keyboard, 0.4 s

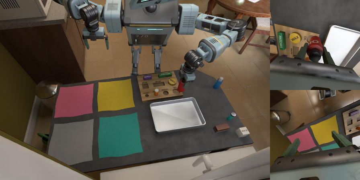R -235 613 762, 0 100 0, 100 0 -4, 110. L 297 784 612, -1 100 0, 15 0 -99, 47. Base. Camera 925, -1 81 58, 100 1 0

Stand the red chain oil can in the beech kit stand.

L> a16 f31 w13 x3
